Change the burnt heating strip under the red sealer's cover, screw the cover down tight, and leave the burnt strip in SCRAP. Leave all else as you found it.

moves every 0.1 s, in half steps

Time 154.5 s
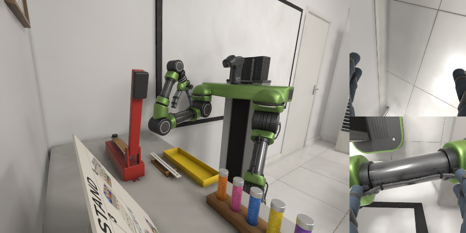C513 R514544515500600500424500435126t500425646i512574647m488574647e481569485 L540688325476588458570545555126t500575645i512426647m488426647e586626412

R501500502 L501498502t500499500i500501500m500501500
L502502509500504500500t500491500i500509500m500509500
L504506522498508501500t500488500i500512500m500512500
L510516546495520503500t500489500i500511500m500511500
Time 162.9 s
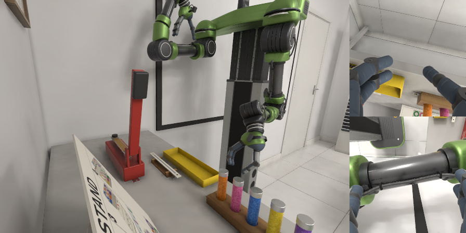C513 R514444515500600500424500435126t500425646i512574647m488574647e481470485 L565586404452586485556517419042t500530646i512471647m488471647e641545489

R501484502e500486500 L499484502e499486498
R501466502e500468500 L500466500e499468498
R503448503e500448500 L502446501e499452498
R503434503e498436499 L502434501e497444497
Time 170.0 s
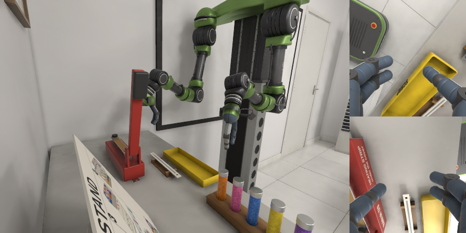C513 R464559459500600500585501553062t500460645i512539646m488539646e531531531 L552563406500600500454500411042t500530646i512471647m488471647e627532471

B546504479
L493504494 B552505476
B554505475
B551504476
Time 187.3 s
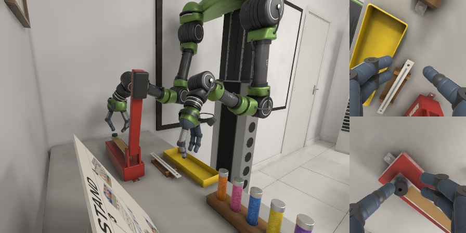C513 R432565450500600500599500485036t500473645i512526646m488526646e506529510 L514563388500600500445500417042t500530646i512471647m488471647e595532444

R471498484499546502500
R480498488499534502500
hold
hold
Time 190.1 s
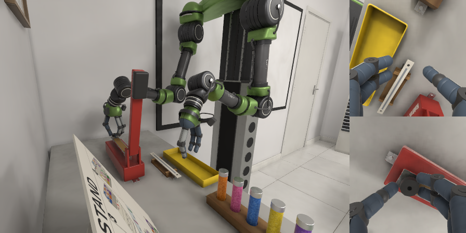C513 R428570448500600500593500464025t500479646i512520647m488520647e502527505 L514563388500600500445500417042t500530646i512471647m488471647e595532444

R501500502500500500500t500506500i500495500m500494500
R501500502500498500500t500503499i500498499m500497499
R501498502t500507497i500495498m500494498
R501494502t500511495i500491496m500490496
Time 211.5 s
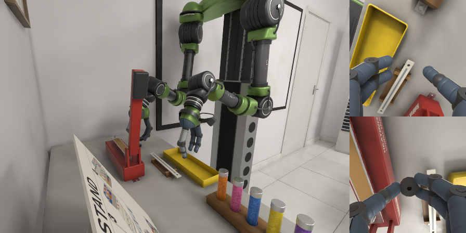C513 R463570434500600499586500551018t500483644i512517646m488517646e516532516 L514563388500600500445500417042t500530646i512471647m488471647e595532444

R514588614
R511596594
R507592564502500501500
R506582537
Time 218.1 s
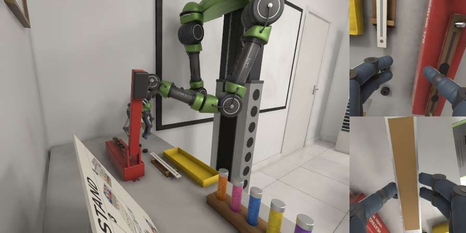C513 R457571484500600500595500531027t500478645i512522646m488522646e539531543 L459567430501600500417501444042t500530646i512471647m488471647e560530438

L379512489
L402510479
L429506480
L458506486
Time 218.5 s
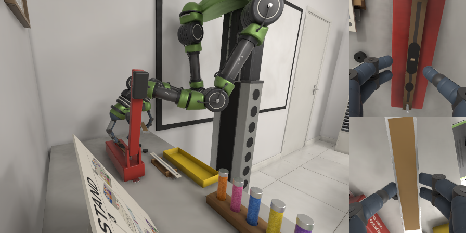C513 R457571484500600500595500531027t500478645i512522646m488522646e540531543 L444569427501600500416501445042t500530646i512471647m488471647e545525438

L479504492
L493504496
hold
hold
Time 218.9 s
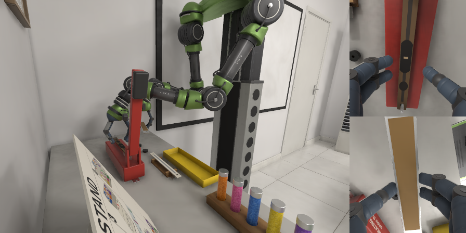C513 R457571484500600500595500531027t500478645i512522646m488522646e540531544 L442569427500600500416500445042t500530646i512471647m488471647e542524437

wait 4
L504500499
hold
hold
hold
L506514500t500495500i500504500m500504500
L510528501t500487500i500512500m500512500
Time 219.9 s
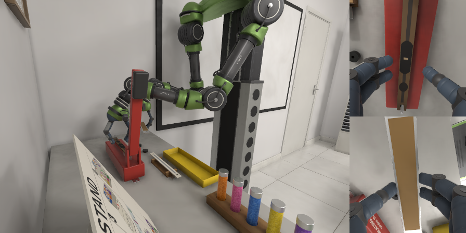C513 R457571484500600500595500531027t500478645i512522646m488522646e540531543 L442570427500600500416500445041t500530646i512471647m488471647e543524437

L512538501i500512500m500512500
L508536500t500489500i500512500m500512500
L506526500t500495498i500504499m500504499
Lt500499500i500503500m500503500
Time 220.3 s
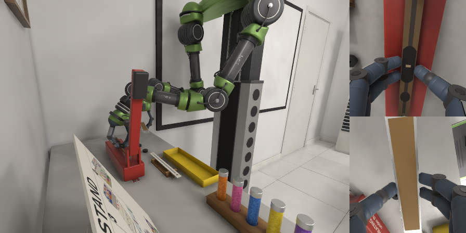C513 R457571484500600500595500531027t500478645i512522646m488522646e540531543 L443575427500600500416500445017t500517646i512483647m488483647e544524437

Lt500494498i500504499m500504499
Lt500488496i500509497m500509497
Lt500482493i500513495m500512495
L502498501m500512495
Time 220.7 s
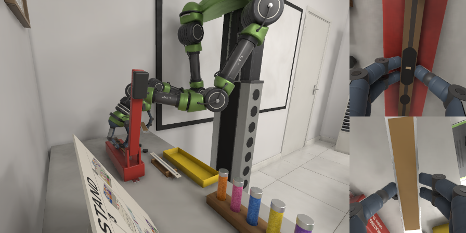C513 R457571484500600500595500531027t500478645i512522646m488522646e540531543 L443576427500600500416500445015t500516645i512484646m488484646e544525437

L502488501t500484493
L502476501
L502462501
L504452501
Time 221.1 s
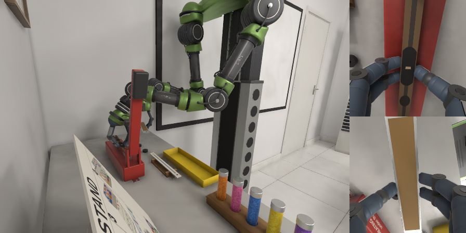C513 R457571484500600500595500531027t500478645i512522646m488522646e540531543 L443574427500600500416500445014t500516645i512484646m488485646e544525437

L507450504
L517454507
L540464520t500494498i500506498m500506498
Rt500514495i500487496m500487496 L569478530t500499501i500501500m500502500
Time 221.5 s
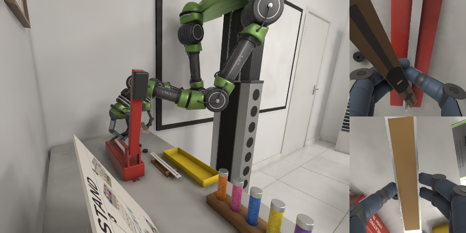C513 R457571484500600500595500531027t500478645i512522646m488522646e540531544 L445567428500600500416500445000t500503640i512494643m488494643e545525437

L602490537t500505503i500497502m500497502
L626498533t500507504i500496503m500496503
L639508514t500507503i500496502m500496502
L644518489500498500500
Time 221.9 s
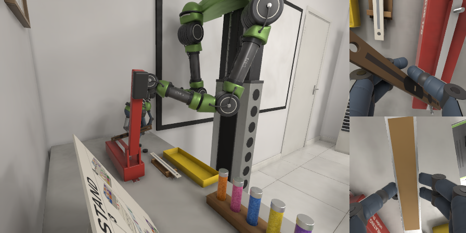C513 R457571484500600500595500531027t500478645i512522646m488522646e540531543 L461566432500600500416500445001t500509644i512491645m488491645e560530439

L646526468
L645532456
L644532453i500499500
L643532451t500501501m500499501
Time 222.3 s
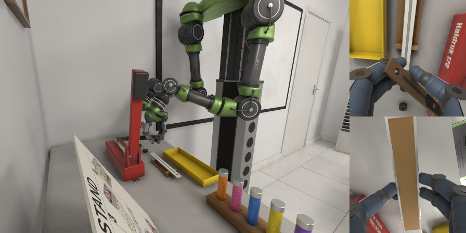C513 R457571484500600500595500531027t500478645i512522646m488522646e540531543 L483571427500600500417500445004t500511644i512489646m488490645e582533438

L644532453
L642532453t500501501m500498501
L635532455t500501500
R502498501 L622532459498500499500i500499501
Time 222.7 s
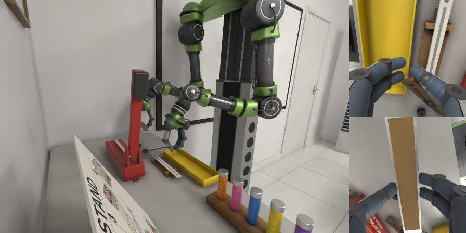C513 R457571484500600500595500531027t500478645i512522646m488522646e540531543 L504576420500600500417500445007t500512645i512489646m488488646e604531440

L591534472
L557536483t500502501i500498501m500499500
L529530492i500499500
hold
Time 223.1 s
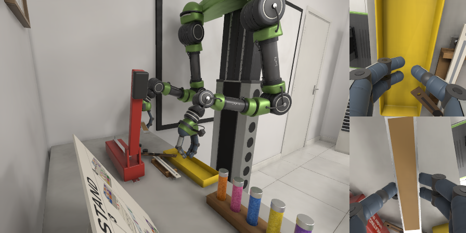C513 R457571484500600500595500531027t500478645i512522646m488522646e540531543 L516581416500600500417500444009t500514646i512487647m488487647e614528444

hold
hold
hold
L486482515500498500500t500505500i500494500m500494500
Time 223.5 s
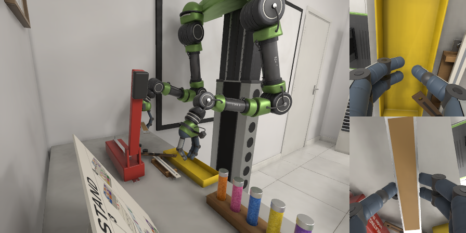C513 R457571484500600500595500531027t500478645i512522646m488522646e540531543 L516582416500600500417500444010t500514646i512487646m488487647e615528445

L467466528501492498500t500514500i500486500m500486500
L433464537501480496500
L408474541502466494500
L387486539502456492500
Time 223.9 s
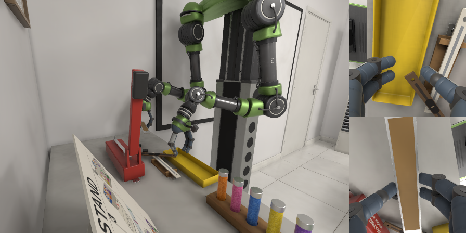C513 R457571484500600500595500531027t500478645i512522646m488522646e540531543 L507578421502600500423502436036t500528646i512474647m488474647e607530440

L377492540503450490500
L373494539503448490500
L373494539503446490500
L375494538503446490500
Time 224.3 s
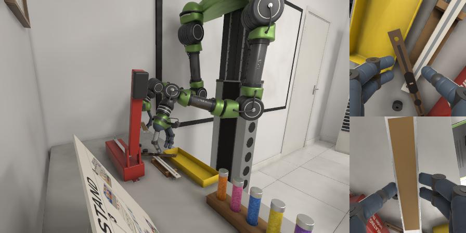C513 R457571484500600500595500531027t500478645i512522646m488522646e540531543 L488577426507600503443506418038t500528646i512473647m488473647e582533438

L375494538503448490500
L380496537501448490500
L389500533503452490500
L420516527502464494500
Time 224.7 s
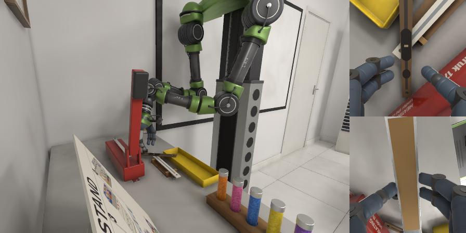C513 R457571484500600500595500531027t500478645i512522646m488522646e540531543 L469577432511599507468510406038t500528646i512473647m488473647e557529439

L453530518
L483532510
L499524504
L502512501
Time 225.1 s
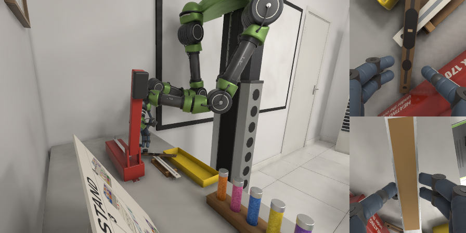C513 R457571484500600500595500531027t500478645i512522646m488522646e540531544 L465582434512599508474511404038t500528646i512473647m488473647e550527440

L502506501
hold
hold
L502500501
hold
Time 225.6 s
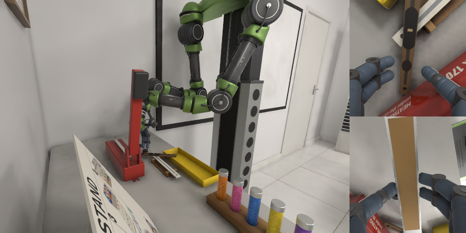C513 R457571484500600500595500531027t500478645i512522646m488522646e540531543 L465582434511599508473511404038t500528646i512473647m488473647e550527440

hold
L508514502
L512530501501498498500
L513540504
L512538503
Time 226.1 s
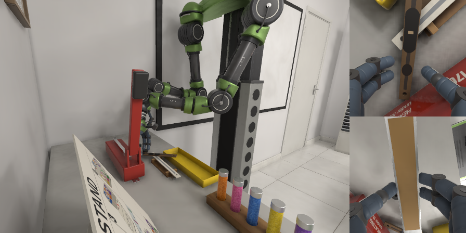C513 R457571484500600500595500531027t500478645i512522646m488522646e540531543 L466586434512599508474511404038t500528646i512473647m488473647e550527440

L508528502
L504516501502500501500
hold
hold
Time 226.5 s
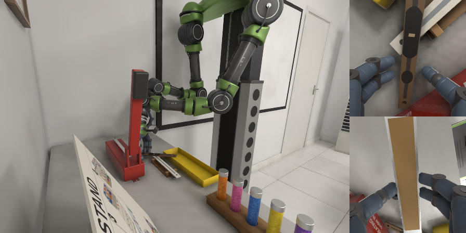C513 R457571484500600500595500531027t500478645i512522646m488522646e540531543 L467589434512599509474512404038t500528646i512473647m488473647e551527440

hold
hold
L502498501498500501500t500490500i500508500m500508500
Lt500487500i500512500m500512500
Lt500487499i500512500m500512500
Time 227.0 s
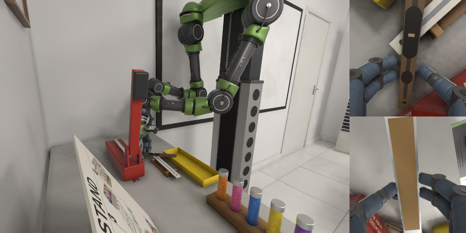C513 R457571484500600500595500531027t500478645i512522646m488522646e540531543 L467589434512599508474511404025t500521646i512479647m488479647e551527440

L502498499500500500500t500493500i500505500m500505500
Lt500499500i500502500m500501500
Rt500513496 Lt500491496i500507497m500507497
Lt500482492i500513495m500514495
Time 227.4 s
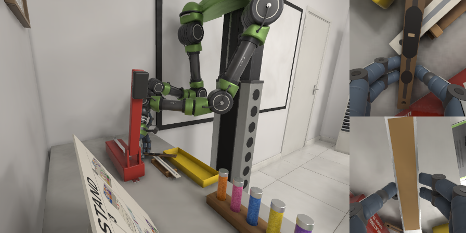C513 R457571484500600500595500531027t500478645i512522646m488522646e540531543 L467589434512599508474511404015t500516646i512483647m488483647e551527440

Lt500477488i500518492m500519492
Lt500483491i500514494
L504496501t500491496i500509497m500509497
L503488503t500494498i500506498m500506498
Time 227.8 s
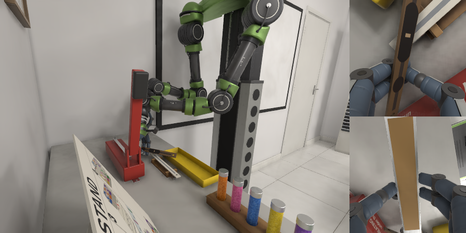C513 R457571484500600500595500531027t500478645i512522646m488522646e540531543 L467589434512599508474511404000t500501639i512495642m488495643e551527440

L507478504t500512506i500494504m500493504
L509462505t500506504i500497502m500497502
L513452506500502500500t500501501i500501500m500502500
L524448503500506500500t500498499i500502499m500503499
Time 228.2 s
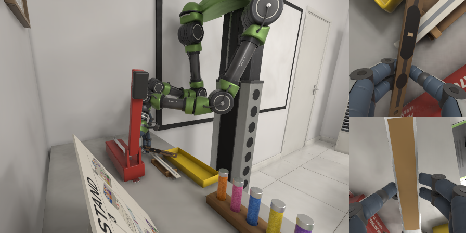C513 R457571484500600500595500531027t500478645i512522646m488522646e540531543 L468585435512599508474511404000t500507643i512492645m488492645e552528440

L540450499499514502500t500500499i500501500m500501500
L561464490499526504500t500501501i500499501m500498501
L580478483498536508500t500504502i500498501m500497501
L591488478497544510500i500498501
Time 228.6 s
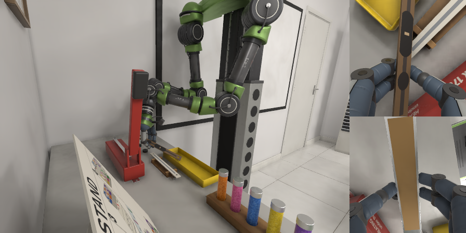C513 R457571484500600500595500531027t500478645i512522646m488521646e540531543 L475579434511599506464510407000t500507644i512492645m488493645e561530440

L598494476497546510500t500503501i500498501m500498501
L599494474497548510500m500498501
L599496474497548510500t500502501
L599496474497548510500i500499500
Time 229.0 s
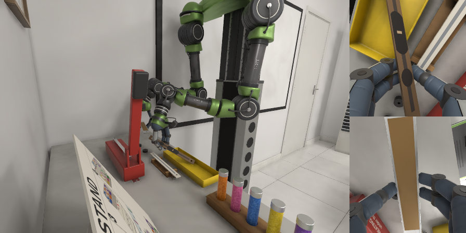C513 R457571484500600500595500531027t500478645i512522646m488521646e540531543 L489578430507600503442507419003t500510645i512491646m488490646e581533438

L599496474497548510500
L598496476497548510500m500499500
L594496477497546510500
L576506482498536508500
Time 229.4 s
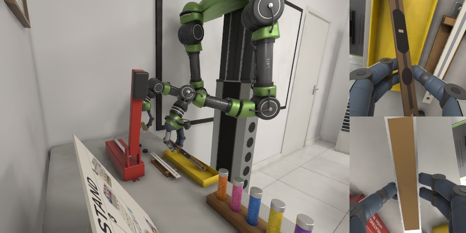C513 R457571484500600500595500531027t500478645i512522646m488521646e540531543 L504578426503600501423502436004t500511645i512490646m488490646e602532438

L551514487498524506500
L528516495
hold
L506506500500502500500
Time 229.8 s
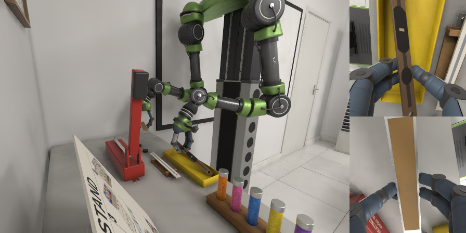C513 R457571484500600500595500531027t500478645i512522646m488521646e540531543 L510580424500600500417500444005t500511645i512490646m488489646e611529439

hold
L502500501
hold
hold
hold
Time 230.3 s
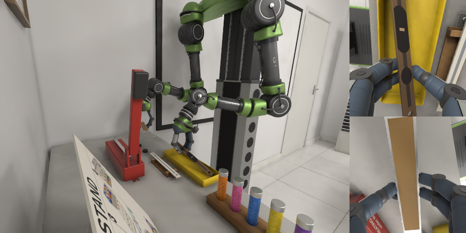C513 R457571484500600500595500531027t500478645i512522646m488521646e540531543 L510580424500600500417500444005t500511645i512490646m488489646e611529439

hold
L498500501
hold
hold
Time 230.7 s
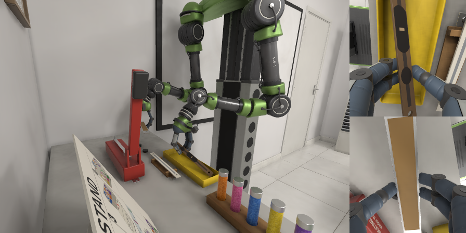C513 R457571484500600500595500531027t500478645i512522646m488521646e540531543 L510580424500600500417500444005t500511645i512490646m488489646e610529439

hold
hold
L503516503
L505534505
L504544507
